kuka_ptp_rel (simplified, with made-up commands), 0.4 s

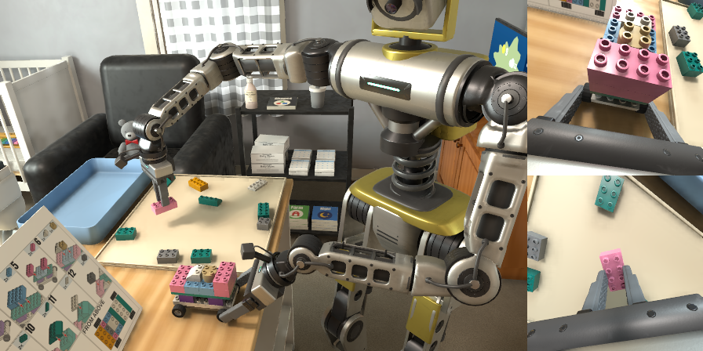R joints 75 77 -97 86 -92 68 14, 399 -483 93, 0 -1 -100, -7 -100 1, 24. L joints 22 9 -60 88 13 -43 14, 438 -107 22, 51 -57 -64, -75 -66 0, 89. Torso joints 480. Base. Camera 787 502 686, -53 -71 -47, -78 62 -6

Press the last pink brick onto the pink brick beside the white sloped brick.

R: PTP_REL {A1 5.56, A2 -8.85, A3 -2.78, A4 5.51, A5 -1.89, A6 3.45, A7 1.63}
R: GRIP(0.4)
L: PTP_REL {A1 0.04, A2 0.04, A3 0.03, A4 0.25, A5 0.03, A6 -0.24, A7 0.03}
L: GRIP(70.0)
SET_torso({t1 -1.3})
